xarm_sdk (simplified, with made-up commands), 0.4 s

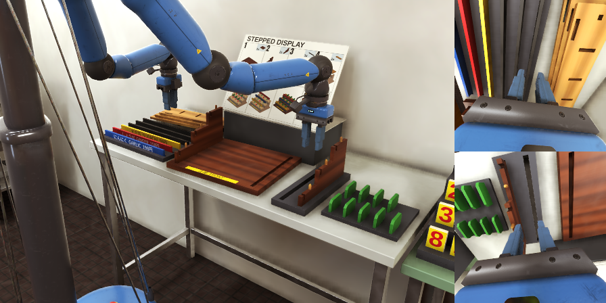R 613 -296 151, 0 0 -100, -34 94 0, 32. L 461 364 120, 0 0 -100, 94 33 1, 26. Base. Camera -240 -1192 636, 49 78 -39, 85 -53 0
right.set_servo_cartesian([612.9, -295.8, 151.1, 179.8, 0.1, -160.0])
right.set_gripper_position(287)
left.set_servo_cartesian([460.6, 364.3, 120.2, 179.7, -0.1, 109.5])
left.set_gripper_position(234)
base.move(0.0, 0.0, 0.0)

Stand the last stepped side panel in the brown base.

right.set_servo_cartesian([628.4, -338.2, 143.6, 179.8, 0.1, -160.5])
left.set_servo_cartesian([460.8, 364.4, 120.0, 179.7, -0.1, 109.5])
